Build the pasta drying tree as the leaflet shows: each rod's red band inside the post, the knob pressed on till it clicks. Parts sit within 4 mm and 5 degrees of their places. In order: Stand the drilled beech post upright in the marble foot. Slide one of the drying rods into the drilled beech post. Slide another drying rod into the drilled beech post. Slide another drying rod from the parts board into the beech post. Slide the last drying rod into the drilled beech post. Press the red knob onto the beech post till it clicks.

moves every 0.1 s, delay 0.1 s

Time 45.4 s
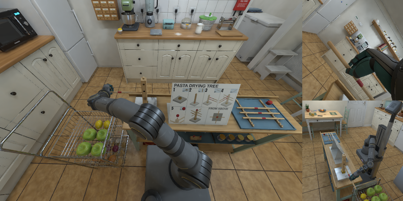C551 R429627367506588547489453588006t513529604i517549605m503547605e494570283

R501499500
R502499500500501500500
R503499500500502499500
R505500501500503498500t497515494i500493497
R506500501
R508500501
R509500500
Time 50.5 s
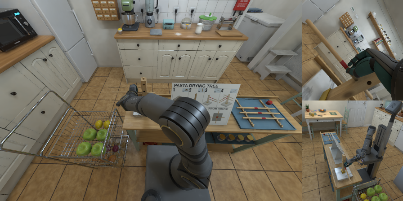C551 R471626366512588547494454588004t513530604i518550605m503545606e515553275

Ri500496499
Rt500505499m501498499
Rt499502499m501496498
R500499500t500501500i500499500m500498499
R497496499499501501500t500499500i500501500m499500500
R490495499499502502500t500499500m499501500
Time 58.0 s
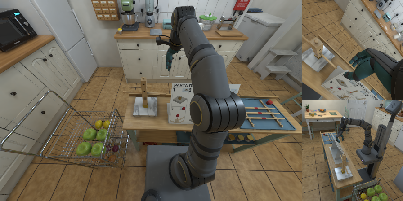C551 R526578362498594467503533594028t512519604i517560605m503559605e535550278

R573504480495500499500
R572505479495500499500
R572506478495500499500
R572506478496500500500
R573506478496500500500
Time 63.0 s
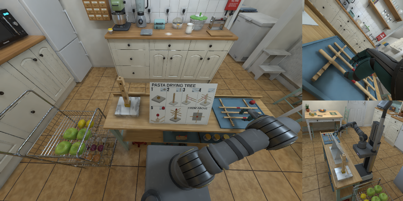C551 R655656337501597526503474597028t512519604i517560605m503559605e591581279

R499519507t500505500i500496500m500495500
R499527509i500496500
R499528509i500498500m500499500
R499519507t501507498i500496499m500498499
R499511504t500501500i500499500m500499500
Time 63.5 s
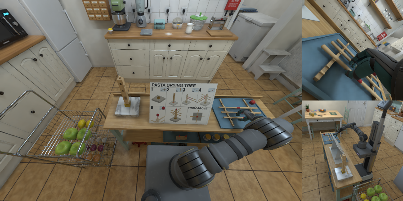C551 R655664339500597526503474597019t512524604i517556605m503555605e593586280

Rt501505499i500496499m500498499
Rt500498500i500501500m500501500
Rt500504499i500497500m500499500
Rt500501501m500497501
hold
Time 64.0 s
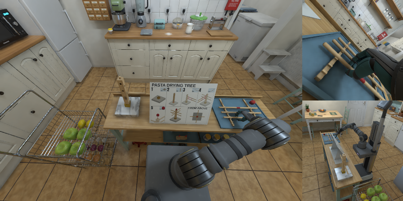C551 R655666340501597526503474597012t513528603i517553605m503554605e594587281

Rt500501501i500497500m500496500
Rt500504500i500501500m500495500
Rt500502499i501500500m500499499
Rt500508498i500496499m500498499
Rt501513495i500492497m500496497
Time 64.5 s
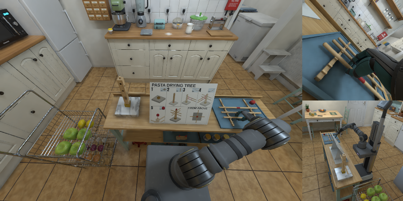C551 R655666340501597526503474597010t513529604i518552605m503551606e594587281

Rt501514495i499492497m500495498
R500497501i499492497m500494498
R499485501
R496471501499500500500
R488455503495500500500
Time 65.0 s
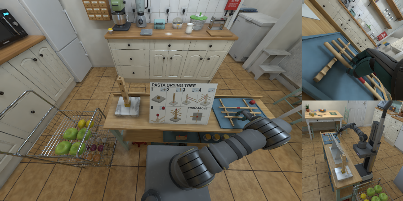C551 R655663340501597526503474597007t513530604i517550604m503550605e592585281

R478445505491500500500
R468439508486500500500
R460439510484500500500
R456440511482500501500
R455441511482500501500
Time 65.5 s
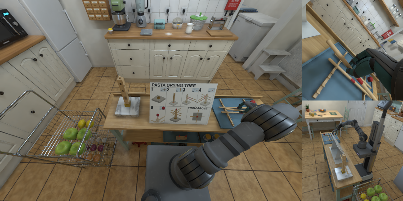C551 R645642342501599512503488599007t513531604i517550604m503550605e582571283

R455441511481500501500
R455441510481500501500
R454442510481500500500
R453443511481501500500
R451445511481501500500
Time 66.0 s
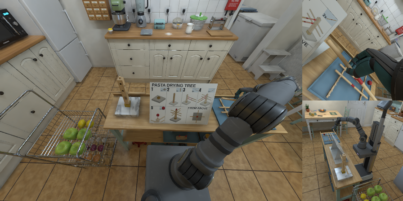C551 R624617346500599484503516599007t513531604i517550604m503550605e562558284

R449448511480501501500
R446451511480500501500
R443454512481500501500
R440458512481500501500
R438462511482501500500
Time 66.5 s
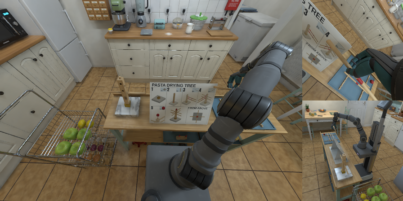C551 R605599349500592462503538592007t513531604i517550604m503550605e555556286

R436466510
R434468510494501500500
R432471509501500500500
R431474508504500500500
R430478508506500500500
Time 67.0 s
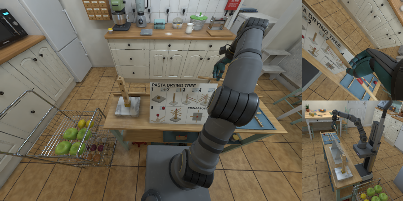C551 R579585352500587451504549587007t513531604i517550604m503550605e548554287

R429480508506500500500
R429483508506500500500
R428485508506500500500t500513495m501494497
R428488507506500500500
R428490507506500500500
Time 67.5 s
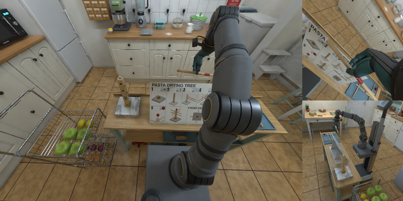C551 R550578356501591459504541591007t513531604i517550604m503550605e540550279

R428493507506500500500
R428494506506500500500
R427497506506500500500
R427499505506500500500
R427502504506500500500
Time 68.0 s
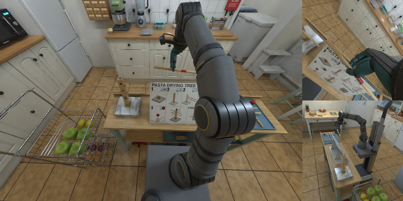C551 R518576358501594467505533594007t513531604i517550604m504550605e534550277

R427503502506500500500
R428506501506500500500
R428508500507500500500
R429510499510500500500
R429512497513500500500
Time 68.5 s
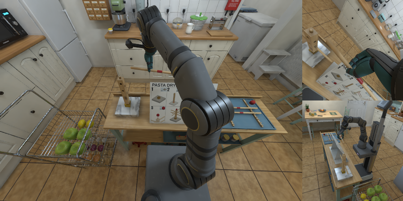C551 R492578359502597475505525597007t513531604i517550604m504550605e528552280

R431514495518500499500
R431517493522500499500
R433520491524499499500
R434522490525499499500
R435524489526499499500
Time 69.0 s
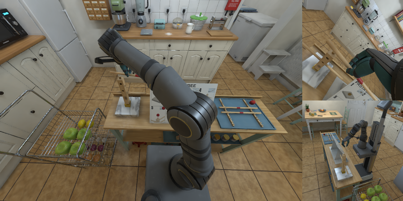C551 R461585357504600504505495600007t513531604i517550604m504550605e519553278

R435526488526499499500
R437529487526499499500
R440530486525499499500
R448528488522499499500
R459522490517499499500e468518494
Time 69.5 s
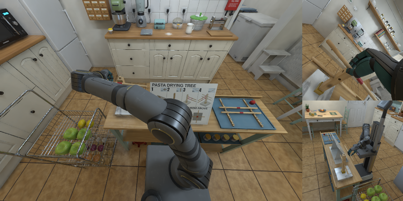C551 R438595354506593535504464593006t513531604i517550604m504550605e509557277

R475514493511499500500
R488507497
R497502499
hold
hold
